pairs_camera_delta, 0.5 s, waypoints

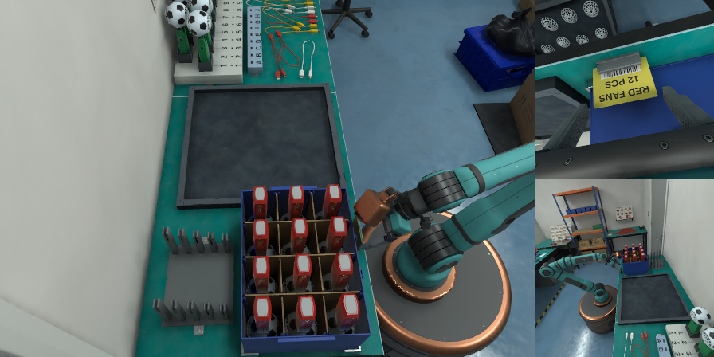R 253 127 1032, -65 44 62, 4 83 -55, 104. Base. Camera 1014, 0 -55 -83

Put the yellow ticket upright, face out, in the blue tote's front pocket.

position x=-6 y=+7 z=+10 rotation rx=+0.0 ry=+0.3 rz=+0.1 | base forward=+0 left=+0 turn_left=+0.0
